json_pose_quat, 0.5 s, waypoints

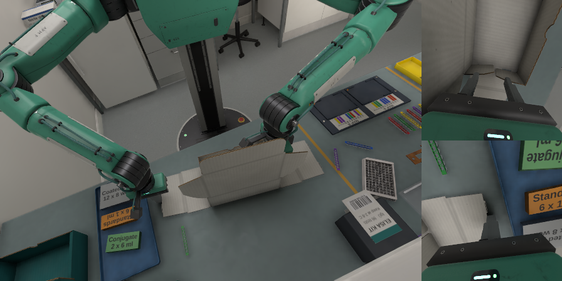R 592 -272 18, 0 -1 -100, 0 -100 1, 0. L 593 115 81, 2 1 -100, -100 -1 -2, 59. Base. Camera 898 -64 689, -58 1 -81, 22 96 -14
{"right": {"position": [0.592, -0.272, 0.018], "rotation": [0.006, 1.000, 0.001, 0.002], "gripper": 0.000}, "left": {"position": [0.593, 0.115, 0.081], "rotation": [0.010, -0.709, 0.705, -0.005], "gripper": 0.059}, "base": [0.000, 0.000, 0.000]}

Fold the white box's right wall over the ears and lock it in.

{"right": {"position": [0.592, -0.248, 0.060], "rotation": [-0.001, 1.000, 0.001, 0.003]}, "left": {"position": [0.591, 0.115, 0.072], "rotation": [0.007, -0.709, 0.705, -0.003], "gripper": 0.060}}
